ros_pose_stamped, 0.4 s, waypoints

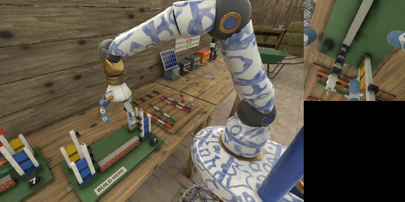R 432 296 1050, -8 0 -100, 100 -6 -8, 103, tips 0 -63 147, 49 28 147, -51 29 147. Base. Camera 37 543 1407, 59 -61 -53, -72 -69 0
pose: {position: {x: 0.4317, y: 0.2960, z: 1.0497}, orientation: {x: -0.726, y: -0.686, z: 0.028, w: 0.030}}
gripper: {position: 0.1029}
thumb: {thumb_x: 0.0000, thumb_y: -0.0633, thumb_z: 0.1467}
index: {index_x: 0.0490, index_y: 0.0283, index_z: 0.1466}
middle: {middle_x: -0.0506, middle_y: 0.0293, middle_z: 0.1469}
base: {forward: 0.0000, left: 0.0000, turn_left: 0.000}

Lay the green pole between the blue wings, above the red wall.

pose: {position: {x: 0.4374, y: 0.2438, z: 1.1021}, orientation: {x: -0.813, y: -0.581, z: 0.029, w: 0.019}}
gripper: {position: 0.0711}
thumb: {thumb_x: 0.0000, thumb_y: -0.0500, thumb_z: 0.1466}
index: {index_x: 0.0321, index_y: 0.0187, index_z: 0.1388}
middle: {middle_x: -0.0347, middle_y: 0.0197, middle_z: 0.1418}
base: {forward: 0.0000, left: 0.0002, turn_left: 0.000}
